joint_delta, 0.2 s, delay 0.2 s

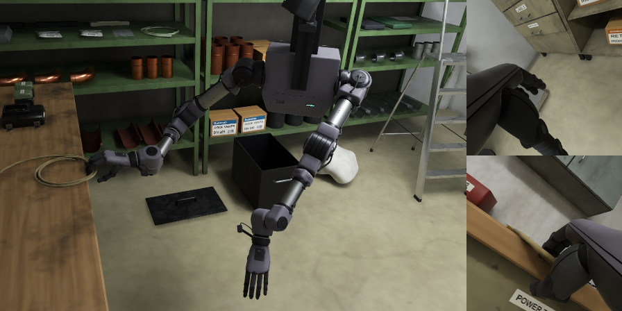R joints -10 48 80 -53 -51 111, 461 -703 859, 43 -66 -62, 33 -52 79, 38, tips 15 20 124, 23 73 125, 5 72 125, -13 74 122, -34 74 109. L joints 56 -21 2 136 30 -133, 619 -71 628, 0 0 -100, -100 0 0, 96, tips 15 12 123, 26 -105 124, 5 -106 125, -16 -106 122, -40 -102 103. Torso joints 360. Base. Camera 1617 -11 1687, -86 -13 -49, -18 98 6

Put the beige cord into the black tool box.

R499501499502501501490t500505500i500496500m500495500r500494500l501494500 L501500498500499501500 B500500500
